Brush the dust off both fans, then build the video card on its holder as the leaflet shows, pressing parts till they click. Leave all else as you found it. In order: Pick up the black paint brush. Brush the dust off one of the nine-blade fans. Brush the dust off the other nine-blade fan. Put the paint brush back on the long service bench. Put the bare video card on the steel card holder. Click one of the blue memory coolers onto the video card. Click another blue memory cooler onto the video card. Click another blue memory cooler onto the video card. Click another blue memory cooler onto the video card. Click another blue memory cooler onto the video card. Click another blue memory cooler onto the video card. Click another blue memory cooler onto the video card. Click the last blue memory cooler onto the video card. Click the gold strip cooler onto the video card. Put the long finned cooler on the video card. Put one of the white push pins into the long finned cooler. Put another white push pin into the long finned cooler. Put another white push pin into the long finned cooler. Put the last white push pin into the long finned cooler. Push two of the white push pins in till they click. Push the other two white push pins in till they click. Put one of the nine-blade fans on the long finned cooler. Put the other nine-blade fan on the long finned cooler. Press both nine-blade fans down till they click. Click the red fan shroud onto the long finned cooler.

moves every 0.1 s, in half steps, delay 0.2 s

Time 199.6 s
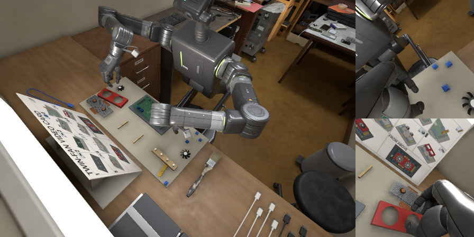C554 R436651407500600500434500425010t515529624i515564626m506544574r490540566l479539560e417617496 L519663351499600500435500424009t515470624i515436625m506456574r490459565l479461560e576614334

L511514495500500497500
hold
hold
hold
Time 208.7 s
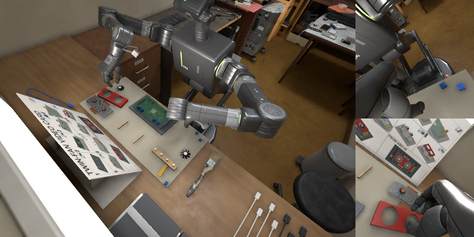C554 R436651407500600500434500425010t515529624i515564626m506544574r490540566l479539560e417617496 L527662361499600500445499416009t515470624i515436625m507456574r490460566l478460558e589613334

Le511508500
hold
L500498503500500500500
hold
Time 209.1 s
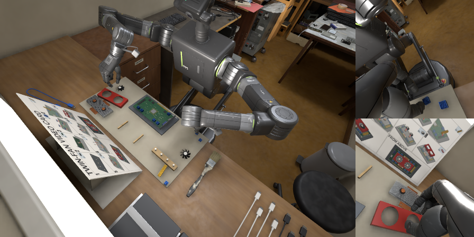C554 R436651407500600500434500425010t515529624i515564626m506544574r490540566l479539560e417617496 L539667358500600500447500415009t515470624i515436625m507456574r490460566l479461559e598616335

L501498501
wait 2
L499500501
hold
L500498503
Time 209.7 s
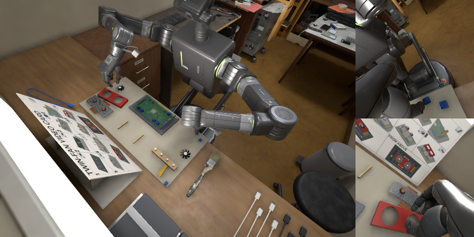C554 R436651407500600500434500425010t515529624i515564626m506544574r490540566l479539560e417617496 L539667358500600500447500415009t515470624i515436625m507456574r490460566l479461559e598617335

hold
hold
L501516501500498500500
L500534503t500498500i500502500
L500544503t500495500i500504500
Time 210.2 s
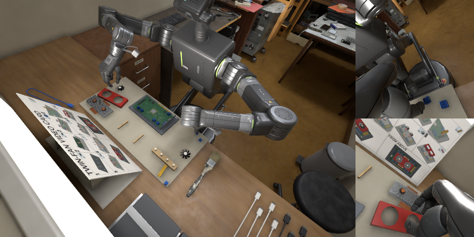C554 R436651407500600500434500425010t515529624i515564626m506544574r490540566l479539560e417617496 L539667359500600500447500415009t515470624i515436625m507456574r490460566l479461559e598617335

L501542501i500504500
L501526501t500496500i501504500
L501510501t500496500i501504500
L501506501i501505500
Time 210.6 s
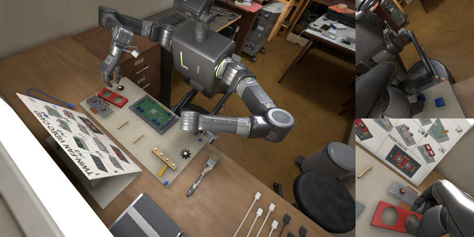C554 R436652407500600500434500425010t515529624i515564626m506544574r490540566l479539560e417617496 L539675359500600500448500415004t515467624i515439625m507456574r490460566l479461559e598620335

L501508501t499500500i500506500e497496500
Lt500494498i501506498m500500499r500499499
L500504500t501487496i502511496m500500497r500500497l500500498
L494484503t501481494i502514494
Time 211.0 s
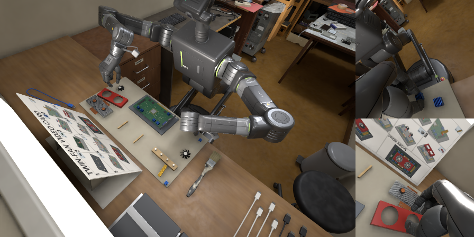C554 R436651407500600500434500425010t515529624i515564626m506544574r490540566l479539560e417617496 L539676359500600500448500415003t516467625i516441626m507456574r490460566l479461559e598620335

L484462509500502500500t501484495i502515494m500500497r500500497l501500497
L458450528499506501500t501484495i502517494m500500497r500500497
L433452549499508501500i503516494m500500497r500500497l501499497e419468496
L415466561500510500500m500500497r500500497e397468498
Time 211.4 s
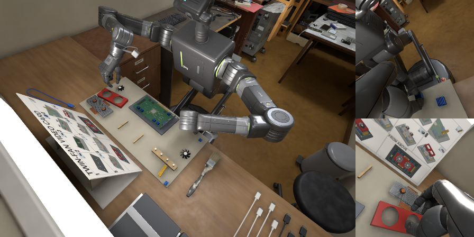C554 R436652407500600500434500425010t515529624i515564626m506544574r490540566l479539560e417617496 L538673359500600500447500415000t515464624i516442626m507456571r490460564l479461557e596618334

L409478564500510500500m500500497r500500497l500500498e388476504
L406486564500510500500m500500497r500500497l500500498e384484511
L407486565501510501500e388486518
L410492562501510501500m500500497r499499498l500499498e389492525
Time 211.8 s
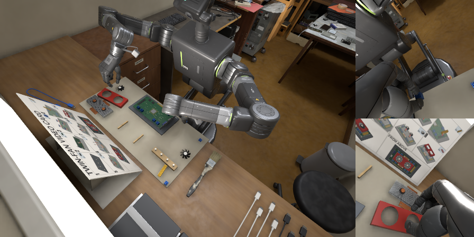C554 R436651407500600500434500425010t515529624i515564626m506544574r490540566l479539560e417617496 L524666369500600500442500418000t515464624i516442626m507456568r491460561l479460554e578613334

L418500558501510501500e396500529
L439512543499508501500e424504525
L467522526m500499498r500499499l500499499
L488518508500502503500
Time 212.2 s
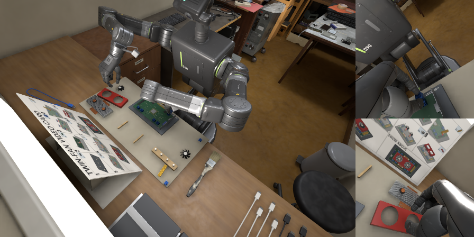C554 R436652407500600500434500425010t515529624i515564626m506544574r490540566l479539560e417617496 L506665381501600500437501422000t515464624i516442626m507456565r490460558l479460552e555611339

hold
Lt502485495r500498499
hold
hold
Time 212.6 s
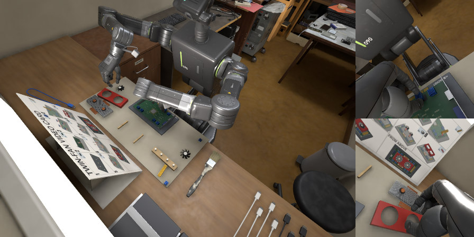C554 R436652407500600500434500425010t515529624i515564626m506544574r490540566l479539560e417617496 L499668386500600500434500424001t515464624i516442626m507455563r490459557l478459551e549612341

L503498500500494500500
L503500503501488499500
L503504503
L503508500
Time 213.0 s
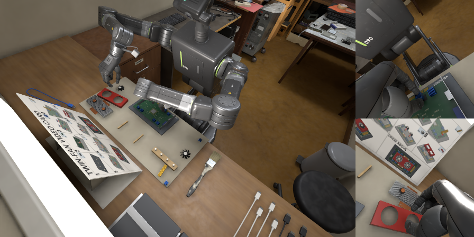C554 R436652407500600500434500425010t515529624i515564626m506544574r490540566l479539560e417617496 L499668386500600500436500423001t515464624i516442626m507455563r490457556l478459551e550612341

L503510500
L503510500
L503508500
L503506500t502488496i502512496
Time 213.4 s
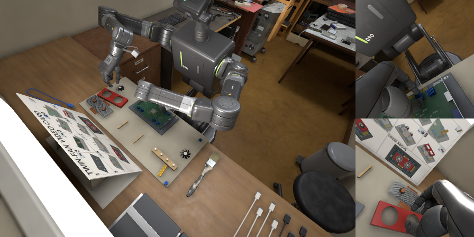C554 R436652407500600500434500425010t515529624i515564626m506544574r490540566l479539560e417617496 L499670386500600501439501421001t515464624i516442626m507455563r490457556l478459551e550614340

Lt501496499i501504499
L503500500t500501500i500499500
Lt500501500
L503496500t500502500i499498500
L503486500t500502500i499498500
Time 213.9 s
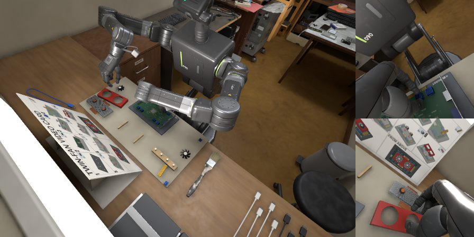C554 R436652407500600500434500425010t515529624i515564626m506544574r490540566l479539560e417617496 L499671386500600501439501421002t515465625i517441626m507455563r490457556l478459551e550614340

L503476500t500496499i500504499m499502512r500503510l500502509
L503480500t500490497i501510497m499502510r500502508l501502507e503484503
Lt501484495i502516495m500501505r500501504l500501503e501492501
L503498500t500498501i500502501m500499503r500500503l500500503
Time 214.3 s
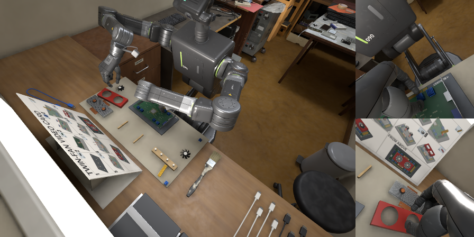C554 R436652407500600500434500425010t515529624i515564626m506544574r490540566l479539560e417617496 L499669386500600501438501421004t515467625i516439626m507456564r490458558l479459552e551613340

Lt500502502i500499502
Lt500501502i500501502
Lt500496500i500504500
L503502500t500496499i500505499l501500500
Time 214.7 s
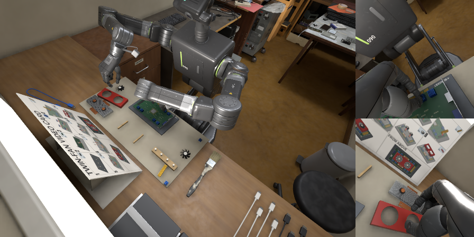C554 R436652407500600500434500425010t515529624i515564626m506544574r490540566l479539560e417617496 L499668386500600500438501421000t515461624i516446626m506456573r490460565l478461559e551612340

L503506500t501489496i502511496m500500498r500500498l500500498
L503512500t501489496i502512496m500500497r500500497l501500497
L503514500t500492498i501507498m500500497
L503520500t501487496i502513495m500500497r500500497l501500497
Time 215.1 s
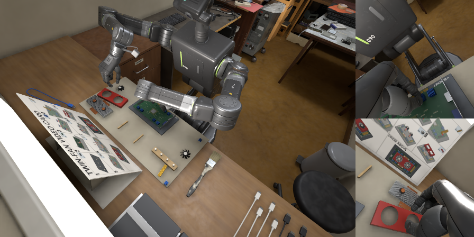C554 R436651407500600500434500425010t515529624i515564626m506544574r490540566l479539560e417617496 L499668386500600501439501421000t515460624i517449626m506456573r490460566l479461560e551613340

L503526500t502483494i503516493m500500497r500500497
Lt501493499i501504499m500500497l500500498
L503524500t502481493i503516493m500500497r500500497l500500498
Lm500500497l500500498
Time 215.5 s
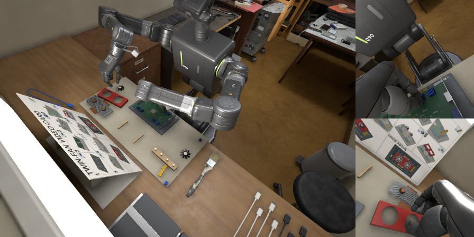C554 R436651408500600500434500425010t515529624i515564626m506544574r490540566l479539560e417617496 L499669386500600501439500421000t515459625i517450625m506456570r490460562l479461556e551614340

Lt502481493i503518492r499499499l500499499
Lm500500498r499499499l500499499
R500490503 L504516499m500499498r500499499l500499498
R496478507 L504504499m500499498r500499498e499496501
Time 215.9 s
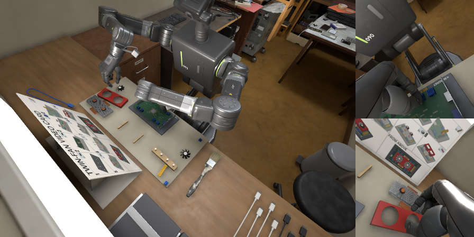C554 R436652407500600500434500425010t515529624i515564626m506544574r490540566l479539560e417617496 L499669386500600501439500421000t515459625i517449625m506456566r490460559l479460554e551614340

R480476519 L504492499t501484495i502515494m500500499r500499499l500500499
R459486538 L503482500t501495498i500504498m500501504r500500502l500500502
R450502547 L507470499t501508500i499491500m500500506r500501507l501501506
R458514543 L513462493t501513500i498485501m500501510r500501505l500501504
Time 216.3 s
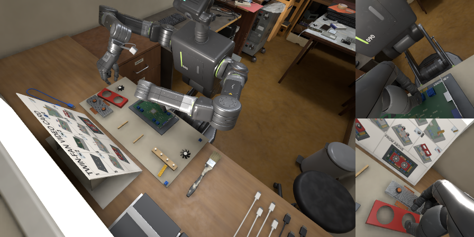C554 R434649409500600500434500425010t515529624i515564626m506544574r490540566l479539560e417617498 L499669386500600500439501421000t515458625i517449626m506455564r490459557l478459552e551613340

R474516528 L530464477i499489500r500500503e534482493
L557476455500502500500m500501504r500500502l500500502e561486483
L575488440m500500501
L584498432500502500500r500500502
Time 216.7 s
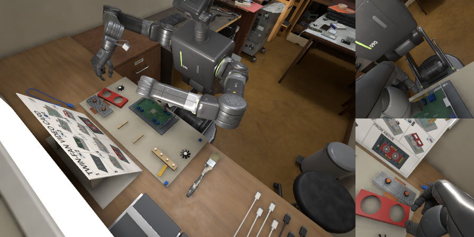C554 R425651417500600500434500425010t515529624i515564626m506544574r490540566l479539560e419621510 L503662383500600500438500421008t515469625i515437626m506457574r490460563l478460557e554610340

L583502433500502500500r500500502l500500501e590512481
Re501496501 L583504433e590510487
L583504436499504499500e587512493
L584504435e588516497
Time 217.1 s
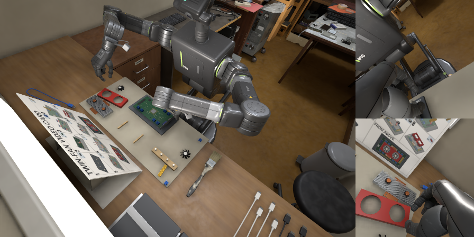C554 R425652417500600500434500425010t515529624i515564626m506544574r490540566l479539560e419621510 L519662369500600501437500422009t515471625i516436626m506456574r490460566l478460559e572611335

L583508436e581520501
L580514436500502500500e579520505
L565520447
L543526467499502499500
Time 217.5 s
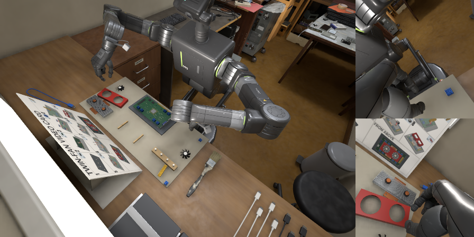C554 R425651417500600500434500425010t515529624i515564626m506544574r490540566l479539560e419620510 L535663356500600500436500423009t515471625i516436626m506456574r490460566l478460559e590614334

L522522485
L507512496
hold
hold
